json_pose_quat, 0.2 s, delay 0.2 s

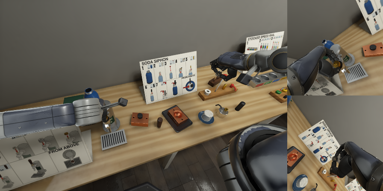R 420 -458 377, 27 -20 -94, 94 27 21, 9, tips 18 30 107, 18 62 108, 6 45 64, -10 42 58, -22 41 52. L 450 55 234, 0 0 -100, -100 -7 0, 19, tips 15 -28 124, 24 -62 125, 6 -62 125, -10 -42 56, -22 -42 51. Base. Head -17 49. Camera 107 -24 727, 63 -20 -75, -30 -95 0
{"right": {"position": [0.420, -0.458, 0.377], "rotation": [0.172, 0.603, 0.779, 0.002], "gripper": 0.009, "thumb": [0.018, 0.030, 0.107], "index": [0.018, 0.062, 0.108], "middle": [0.006, 0.045, 0.064], "ring": [-0.010, 0.042, 0.058], "little": [-0.022, 0.041, 0.052]}, "left": {"position": [0.450, 0.055, 0.234], "rotation": [0.001, 0.730, -0.684, 0.002], "gripper": 0.019, "thumb": [0.015, -0.028, 0.124], "index": [0.024, -0.062, 0.125], "middle": [0.006, -0.062, 0.125], "ring": [-0.010, -0.042, 0.056], "little": [-0.022, -0.042, 0.051]}, "base": [0.000, 0.000, 0.000], "head": [-0.302, 0.849]}

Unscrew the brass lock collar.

{"right": {"position": [0.421, -0.458, 0.376], "gripper": 0.005, "thumb": [0.017, 0.031, 0.105], "index": [0.019, 0.057, 0.106], "little": [-0.021, 0.041, 0.052]}, "left": {"position": [0.450, 0.054, 0.234], "rotation": [-0.002, 0.939, -0.344, -0.001], "gripper": 0.004, "thumb": [0.017, -0.045, 0.120], "index": [0.022, -0.056, 0.123], "middle": [0.006, -0.053, 0.122], "ring": [-0.010, -0.043, 0.055], "little": [-0.021, -0.042, 0.051]}, "head": [-0.299, 0.848]}
